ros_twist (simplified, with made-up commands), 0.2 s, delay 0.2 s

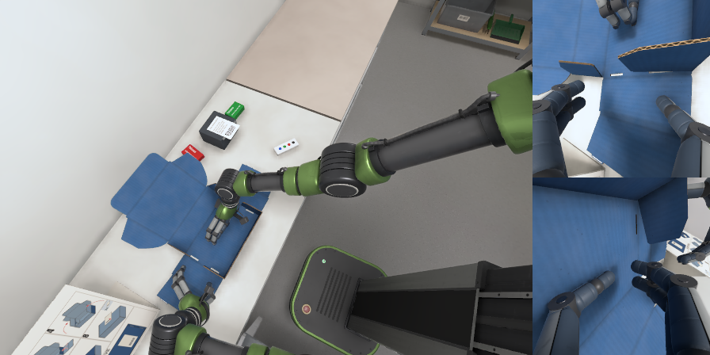R 592 61 29, 8 81 -58, 3 58 82, 21, tips 0 -17 144, 12 21 146, -12 21 146. L 576 206 54, 54 -52 -66, -77 3 -64, 92, tips 0 55 145, 12 -54 147, -12 -54 146. Base. Camera 323 132 903, 21 -37 -91, -90 -43 -4

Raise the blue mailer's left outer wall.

right_twist: {linear: {x: -0.086, y: -0.036, z: 0.003}, angular: {x: -0.01, y: 0.00, z: 0.09}}
right_gripper: {position: 0.030}
right_thumb: {thumb_x: 0.000, thumb_y: -0.013, thumb_z: 0.002}
right_index: {index_x: 0.000, index_y: 0.000, index_z: 0.000}
right_middle: {middle_x: 0.000, middle_y: 0.000, middle_z: 0.000}
left_twist: {linear: {x: -0.095, y: -0.039, z: -0.002}, angular: {x: 0.00, y: 0.01, z: 0.08}}
left_gripper: {position: 0.109}
left_thumb: {thumb_x: 0.000, thumb_y: 0.005, thumb_z: 0.000}
left_index: {index_x: 0.000, index_y: 0.000, index_z: 0.000}
left_middle: {middle_x: 0.000, middle_y: 0.000, middle_z: 0.000}
cmd_vel: {linear: {x: 0.000, y: 0.000}, angular: {z: 0.00}}
